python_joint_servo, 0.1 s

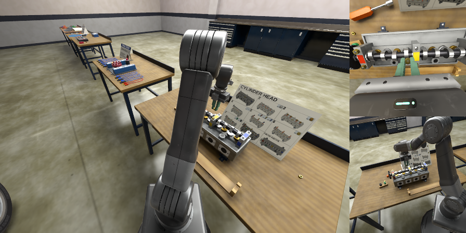R joints 22 35 73 0 72 -153, 530 -263 234, 1 1 -100, -77 -64 -1, 13. Torso joints 453. Base. Camera -84 -3 703, 75 -1 -66, -2 -100 0
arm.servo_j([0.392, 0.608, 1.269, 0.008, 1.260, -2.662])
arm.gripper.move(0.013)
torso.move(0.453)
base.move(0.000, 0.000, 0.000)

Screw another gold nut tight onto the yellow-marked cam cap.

arm.servo_j([0.449, 0.642, 1.249, 0.008, 1.249, -2.850])
arm.gripper.move(0.000)
